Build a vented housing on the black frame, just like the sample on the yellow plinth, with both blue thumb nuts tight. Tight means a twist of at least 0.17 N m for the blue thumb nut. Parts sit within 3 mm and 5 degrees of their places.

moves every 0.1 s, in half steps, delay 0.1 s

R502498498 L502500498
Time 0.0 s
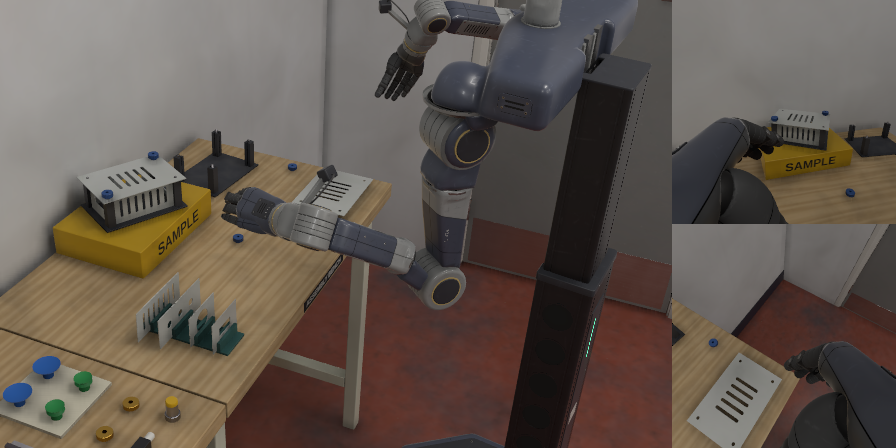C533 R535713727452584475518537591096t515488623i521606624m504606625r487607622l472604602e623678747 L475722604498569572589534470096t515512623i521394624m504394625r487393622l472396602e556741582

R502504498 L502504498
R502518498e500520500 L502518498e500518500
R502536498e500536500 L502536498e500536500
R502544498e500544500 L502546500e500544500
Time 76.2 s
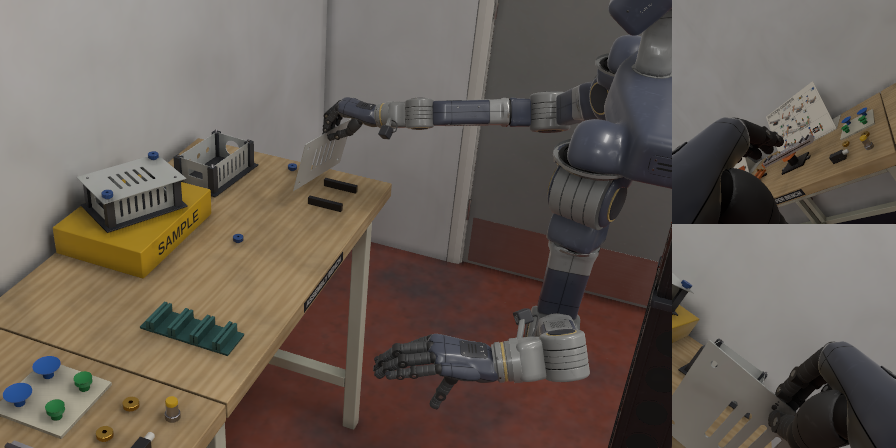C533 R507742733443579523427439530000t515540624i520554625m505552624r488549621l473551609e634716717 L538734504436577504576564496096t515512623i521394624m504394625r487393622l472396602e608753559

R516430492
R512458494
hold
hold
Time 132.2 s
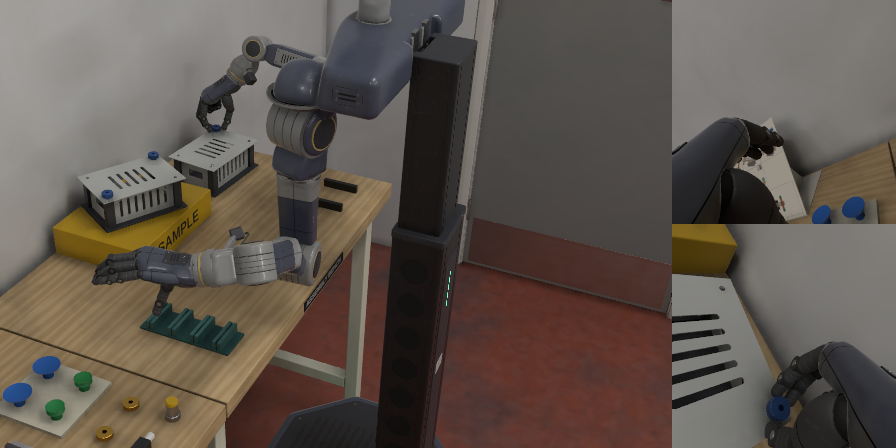C533 R432765780501600501401501485021t515530624i524567626m506566625r490542556l478542551e528725765 L421734556436577504576564496096t515512623i521394624m504394625r487393622l472396602e491753611

R502498498498396502500
R502496498500402502500
R500496500500418502500
R500496500500454500500
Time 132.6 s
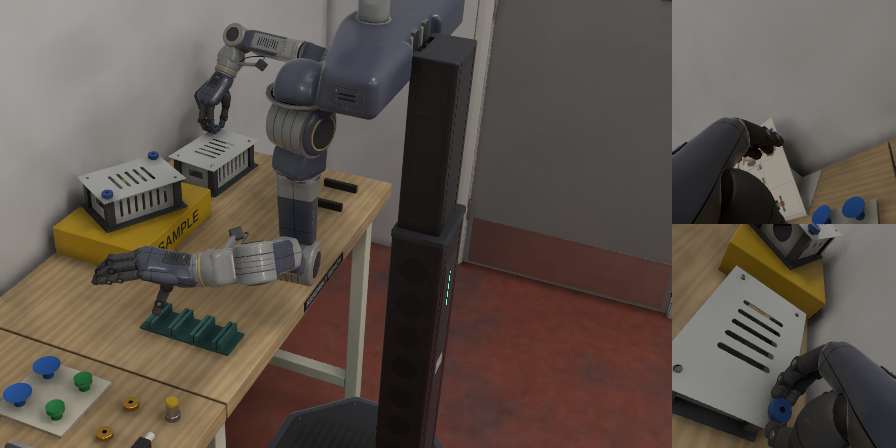C533 R431765780501600500441500420021t515530624i524565625m506566625r490542556l478542551e509713769 L421734556436577503577564496096t515512623i521394624m504394625r487393622l472396602e491753611

R502498498500486500500
hold
Rt500502499
Rt500499500i500497500m500497500r500498510l501497509
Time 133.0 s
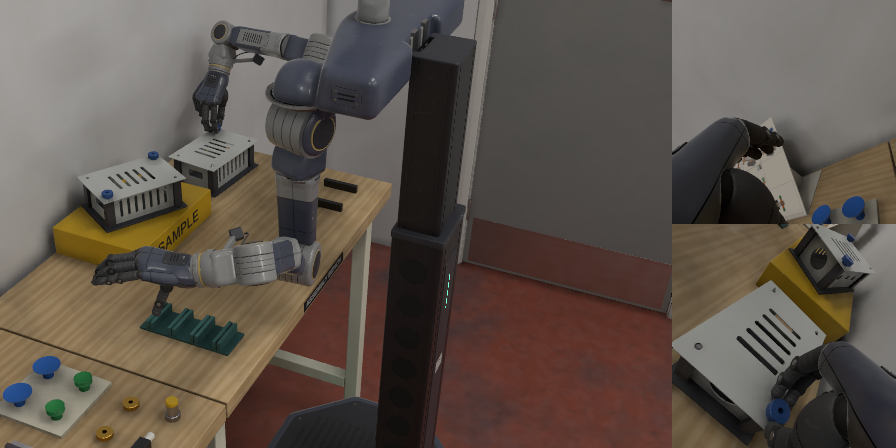C533 R431764780500600500467500406021t514529624i524565625m506565625r490542556l478542551e501708768 L421734556436577503577564496096t515512623i521394624m504394625r487393622l472396602e491753611

Rt501504499i500499500m500499499l501497508
R502498500502510500500t502510498i499497500m500496499r500499506l500498505e514502506
R504500500502546500500t502517495i499495498m500494497r500501498l500500498
R504500498500578500500i499494498r500500497
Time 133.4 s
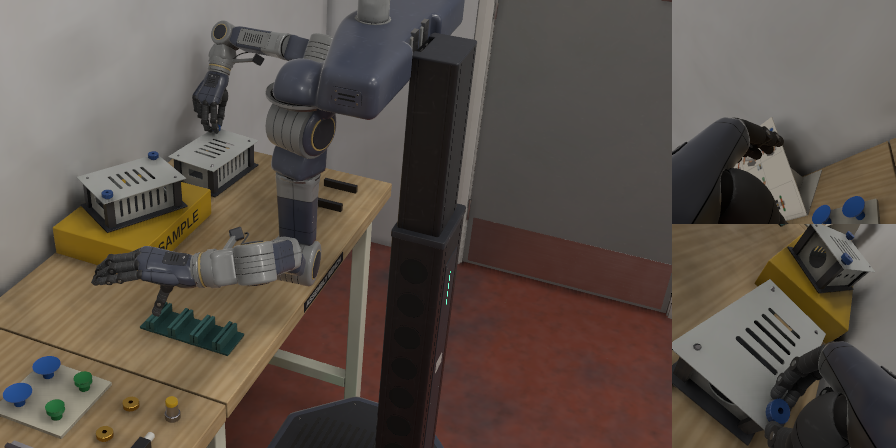C533 R431765780500600500464501407019t515530624i524564625m506565625r490540565l479539558e502708768 L421734556436577503577564496096t515512623i521394624m504394625r487393622l472396602e491753611

R504498498500596500500t502515496i499493498m500493498r500500497e602560496
R504498498500604500500t503514496r500500497l501501498
R502500496500604502500l501501498
R500500496500600502500m499491497r499500497l500501498e549560457
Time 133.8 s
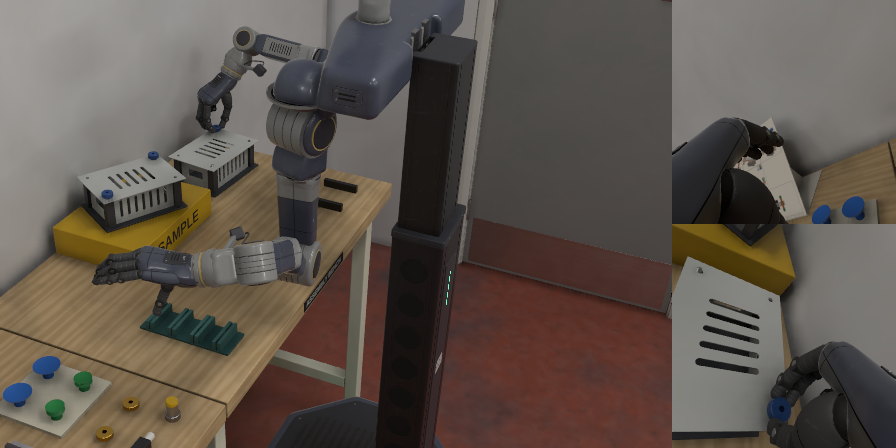C533 R431765780501600501418501442017t514533623i524564625m506565625r491540561l479539555e523721768 L421734556436577503576564496096t515512623i521394624m504394625r487393622l472396602e491754611

R500498498500598500500
R500498498502598500500r500501498l500500498
R500500498502600500500
R500498498502602500500
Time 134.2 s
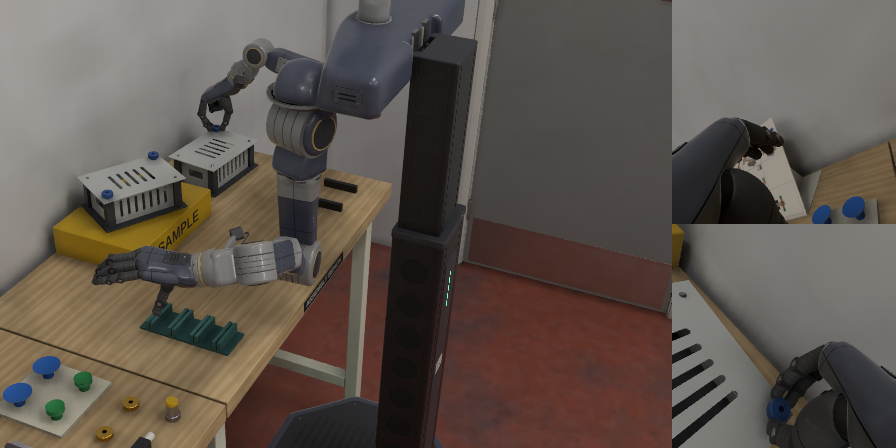C533 R431765780501600499401501515016t514532623i524564625m506564625r490541558l479540553e531732760 L421734556436577503577564496096t515512623i521394624m504394625r487393622l472396602e491753611

R500498500502602498500t503513496m500493497r499501499l500501499
R500500500502606498500
R500500500502608498500e418490491
R500498500502608498500
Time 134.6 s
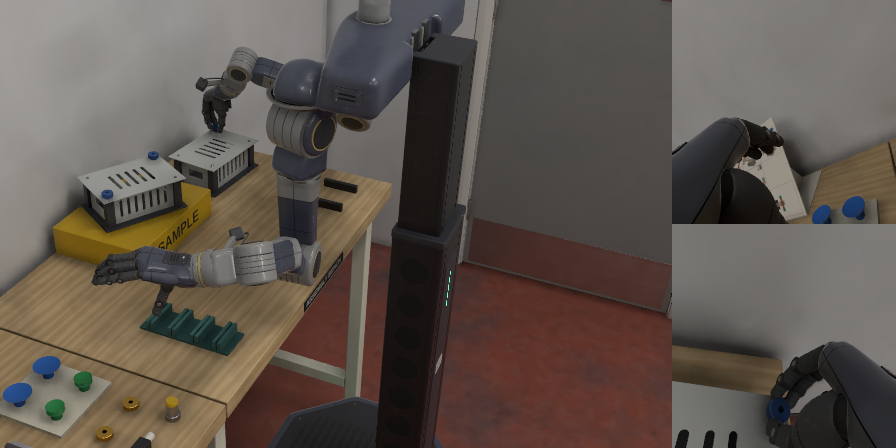C533 R431765780500600499448501585017t515532624i524564625m506564625r490542557l478541551e521736753 L421734556436577503577564496096t515512623i521394624m504394625r487393622l472396602e491753611

R502498500502592498500t501508498i499496499m500496499
R502498500502548498500t500502500i500499500m500499500
R504498500500496498500t500499500i500501500m500501500
R504498500500448498500t501499500i500502500m500502500e546508511
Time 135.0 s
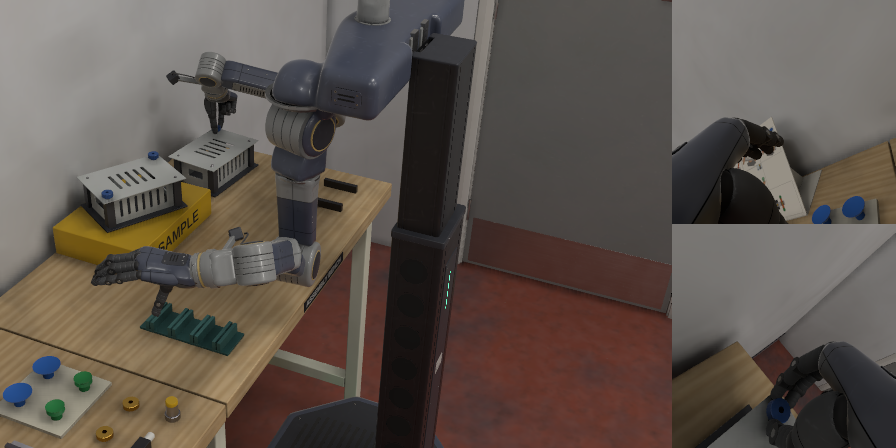C533 R431765780500600500507500600018t514531624i524564625m506564625r490542557l478541551e506733751 L421734556436577504577564496096t515512623i521394624m504394625r487393622l472396602e491754611

R504500500500416500500
R504500500500404500500
R504500500500402500500m500499500e572508513
R502498500500404500500i500499500
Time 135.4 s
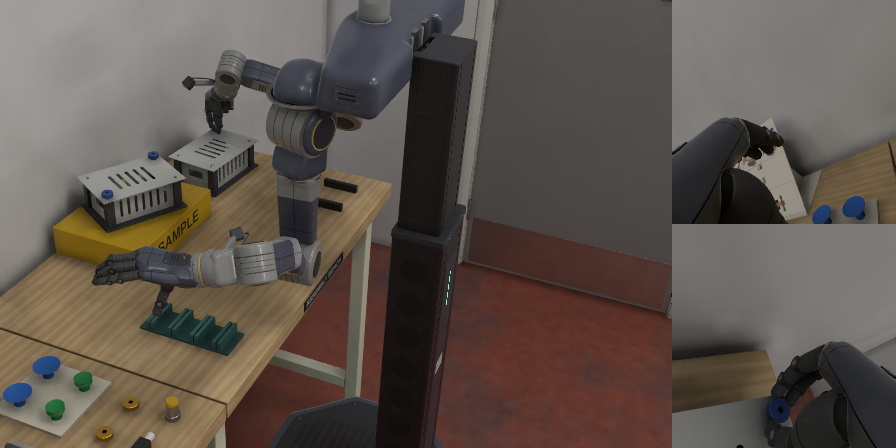C533 R431765780500600500463500593021t515530624i524566625m506566625r490542557l478541551e519736753 L421734556436577503576564496096t515512623i521394624m504394625r487393622l472396602e491753611

R502498500500404500500
R502500500498402502500
R502500500498402502500
R502498500500404500500
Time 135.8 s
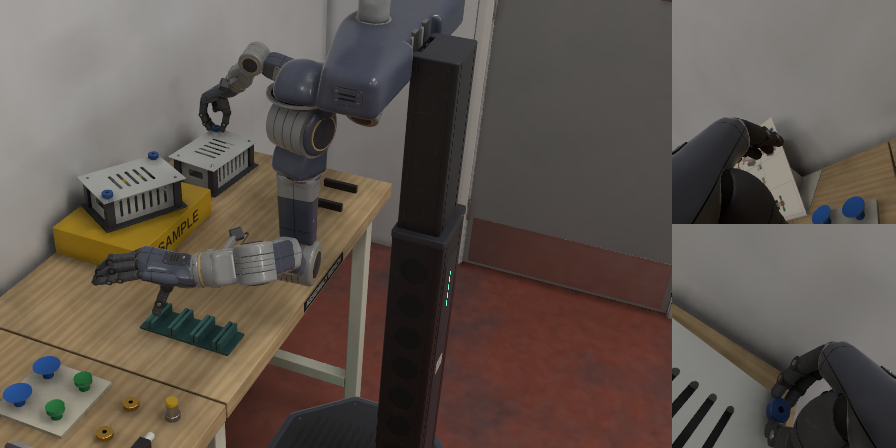C533 R431765780501600500406501535021t515530624i524566625m506565625r490542557l478541551e530734758 L421734556436577504577564496096t515512623i521394624m504394625r487393622l472396602e491753611

R502498502500404500500m500500499
R502498500498402500500
R502498500498402502500
R502496500498404502500m500499500e422438529
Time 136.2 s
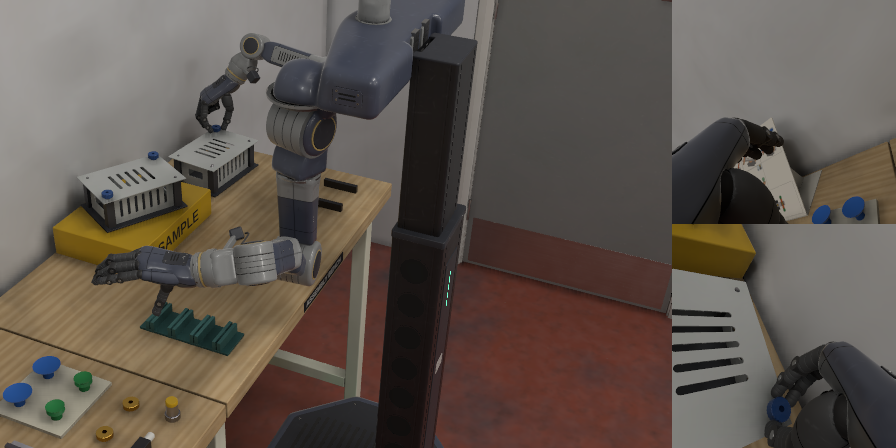C533 R431765780501600501407501463021t515530624i524566625m505566624r490542557l478541551e525724766 L421734556436577503576564496096t515512623i521394624m504394625r487393622l472396602e491753611

R500496498498418500500
R500496498500456502500
hold
hold
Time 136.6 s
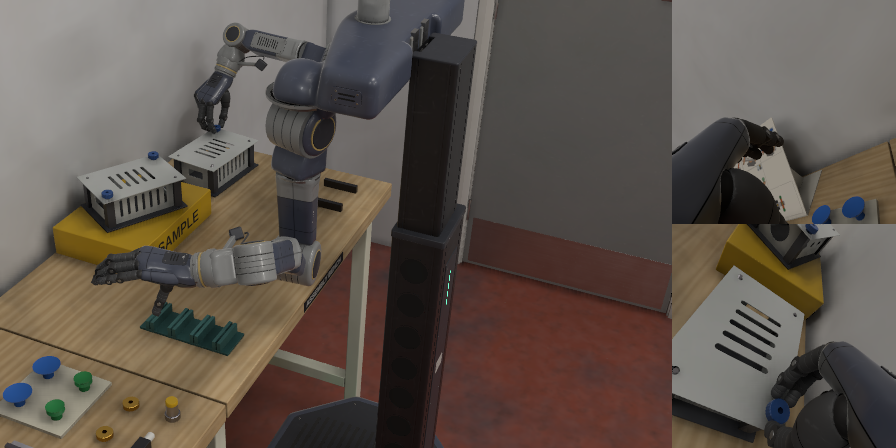C533 R431765780500600500441500419021t515529624i524565625m505565624r490542557l478541551e512714769 L421734556436577503577564496096t515512623i521394624m504394625r487393622l472396602e491753611

hold
R502498500t500499500i500496500m501501501r501498509l501498508
R500500502500502498500
R502500502500504498500i500496500r500499508
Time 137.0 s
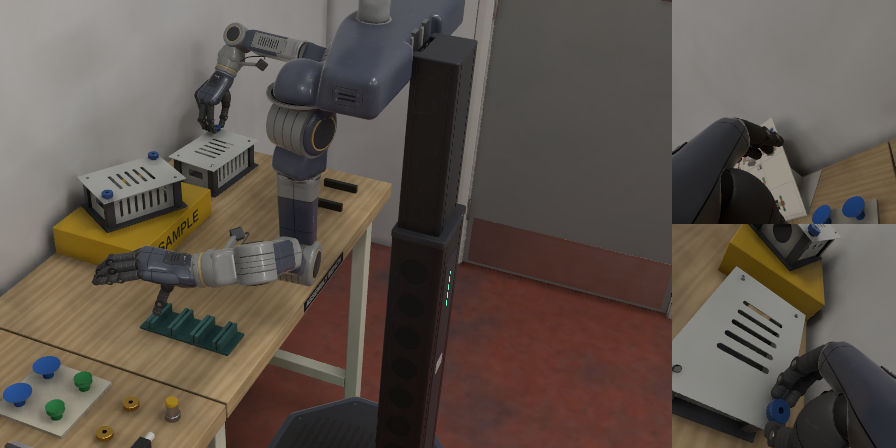C533 R431765780500600500441500419021t515529624i524565625m505565625r490542557l478541551e512714769 L421734556436577503576564496096t515512623i521394624m504394625r487393622l472396602e491753611

R502498500500504500500t501507499i499497499m500497499r500500502l500500502
Rt502516496i499494498m500493497r500500498l500500498
R504500502500510500500t502519494i498492497m499491496r500500497
R504500500502548500500t501513496i499493498m500494498r500500497
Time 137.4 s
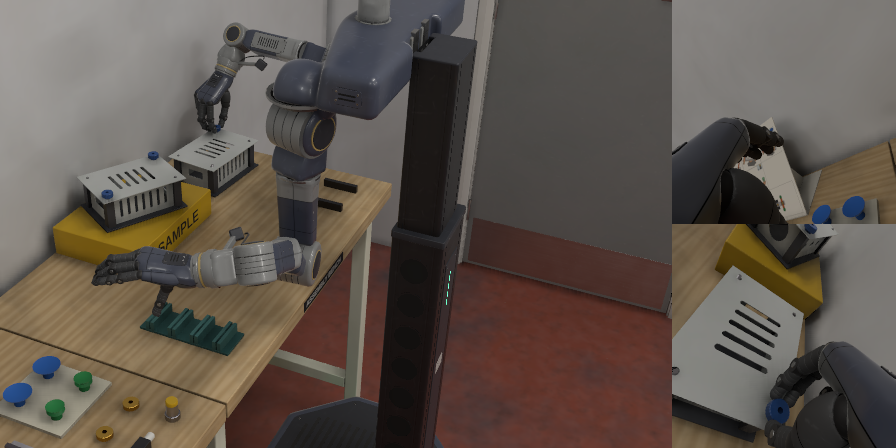C533 R431764780500600500439500421018t515531624i524563625m506564625r490540565l479539559e512714769 L421734556436577503577564496096t515512623i521394624m504394625r487393622l472396602e491753611

R504500498502586500500t501513496i498491497m500493498r500500497l501501497
R504500498500600500500t501515496i498489497m500492498r500500497e580552479
R504500500500598500500t502518494i498488496m499490496r500500497
R502498500500564502500t503519493m499489495r500500497l500500498
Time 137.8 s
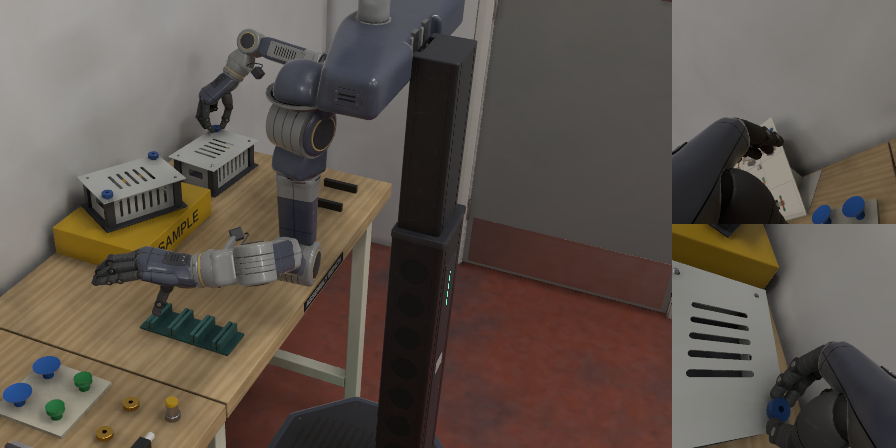C533 R431765780501600500407501463016t514533624i524564625m506565625r490540561l479540555e525724766 L421734556436577504577564496096t515512623i521394624m504394625r487393622l472396602e491753611

R502498500500524502500i498487496l500500498
Rt503517494i498489496m500490496r500501497l500500498
Rt502513496i498491497m500492498l500501498
R502498500502504500500t502517494i498489496m500491497
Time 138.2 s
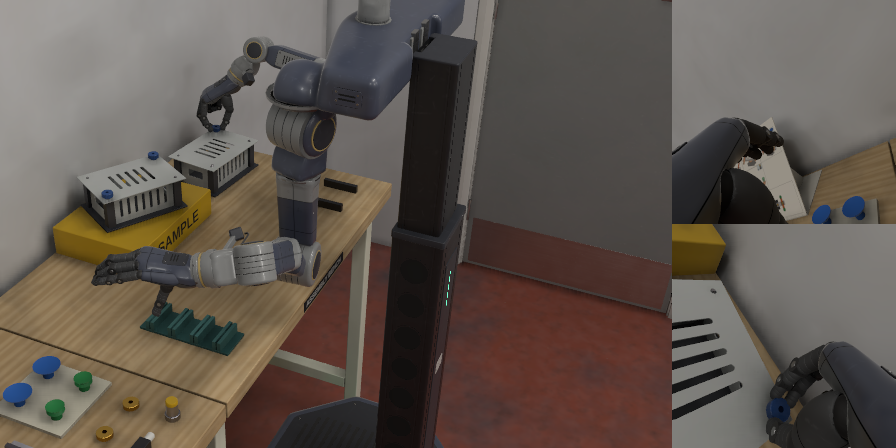C533 R431765780500600500400500491016t515533624i524563625m506564624r491540558l479540553e530727764 L421734556436577503577564496096t515512623i521394624m504394625r487393622l472396602e491754611

R502500500502534500500t502519493i498488496m500490496r499501499
R502500500500572498500l500501499
R502500498500594498500r499502499
R502500498500600500500t502517494i498489497m500491497
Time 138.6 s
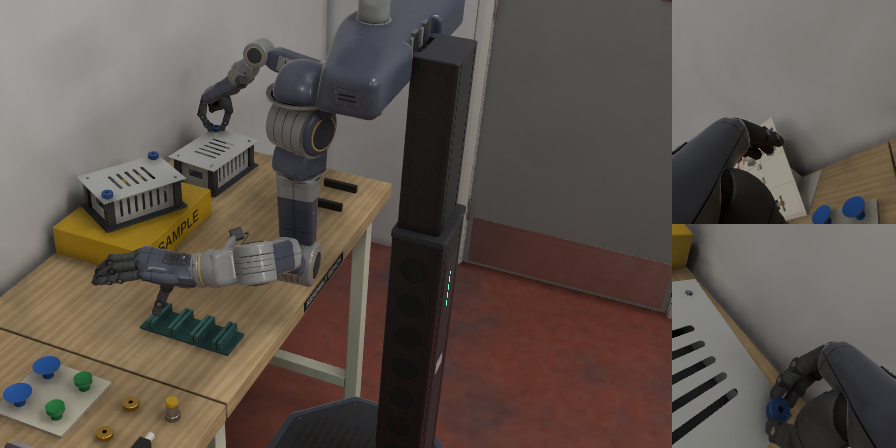C533 R431765780501600500402501519016t515533624i524563625m506564625r490541556l479541551e531731761 L421734556436577503577564496096t515512623i521394624m504394625r487393622l472396602e491754611

R502498500500580502500t502519493i498488496m499490496
R502498500502538500500e484502494
Rt502516495i498490497m499492497
R504498502500502500500t502513496i498492498m500493497
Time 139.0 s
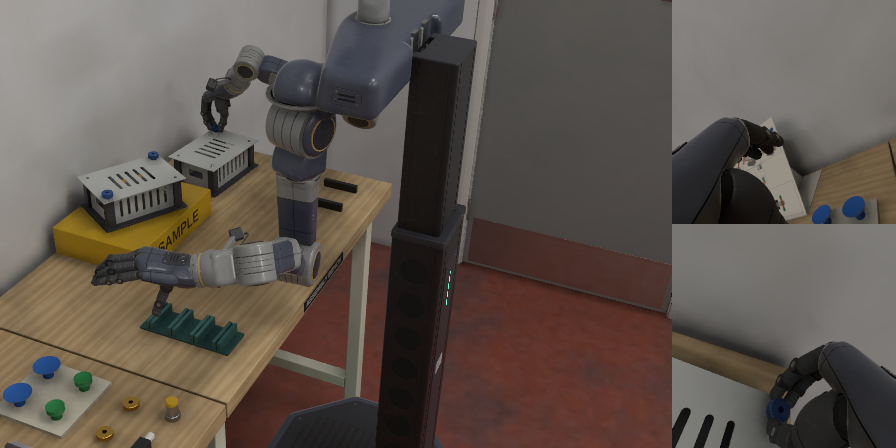C533 R431765780500600499425500566016t514533624i524563625m506564625r490543556l478542551e527735756 L421734556436577503577564496096t515512623i521394624m504394625r487393622l472396602e491753611

Rt503514495
Rt503517495i498490497m500492497
R504500500500524498500t503520493i498488496m500490496
R502500500500566498500
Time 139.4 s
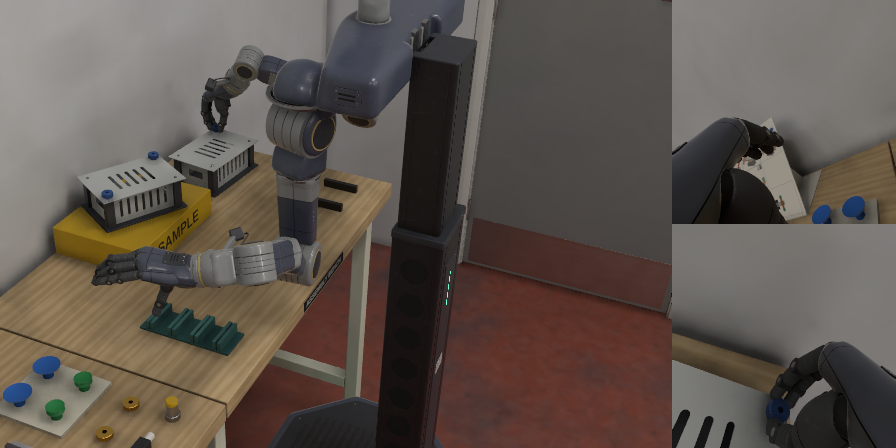C533 R431764780500600500426500568016t515532624i524563625m506564625r490543556l478542551e527735756 L421734556436577503577564496096t515512623i521394624m504394625r487393622l472396602e491753611

R502498500500572500500
R502498500502540500500t502516495i498490497m500492497
R504498500t502513496i498492497m500493497
Rt503514495
